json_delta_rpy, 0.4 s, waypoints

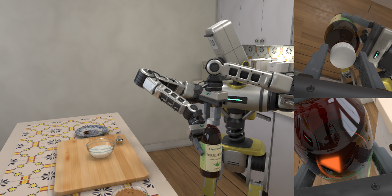R 417 -28 133, 61 61 -51, 71 -71 0, 79. L 413 -31 255, 1 -1 -100, -62 -78 0, 49. Camera 1367 199 568, -86 -46 -22, -47 88 -2

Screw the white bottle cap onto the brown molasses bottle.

{"right": {"position": {"x": -1.4, "y": -0.3, "z": 2.7}, "rotation": {"roll": 0.2, "pitch": -0.3, "yaw": 0.0}, "grip": 0.63}, "left": {"position": {"x": -0.6, "y": -0.1, "z": 0.9}, "rotation": {"roll": -0.1, "pitch": 0.3, "yaw": 33.6}}}
